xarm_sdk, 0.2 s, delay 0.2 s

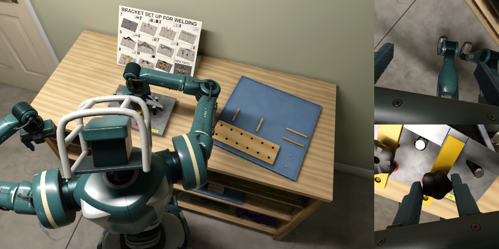R 460 -111 120, 0 0 -100, 10 -99 0, 39. L 347 269 156, 0 0 -100, 0 -100 0, 110. Base. Camera -363 -70 1200, 52 -17 -84, -29 -96 1
right.set_servo_cartesian([460.2, -111.1, 119.6, -179.9, 0.0, 5.8])
right.set_gripper_position(300)
left.set_servo_cartesian([346.8, 269.2, 156.0, 180.0, 0.0, 0.0])
left.set_gripper_position(850)
base.move(0.0, 0.0, 0.0)

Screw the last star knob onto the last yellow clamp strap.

right.set_servo_cartesian([459.4, -110.9, 118.7, -179.9, 0.5, -45.5])
right.set_gripper_position(0)
left.set_servo_cartesian([346.8, 269.2, 156.1, 180.0, 0.0, 0.0])
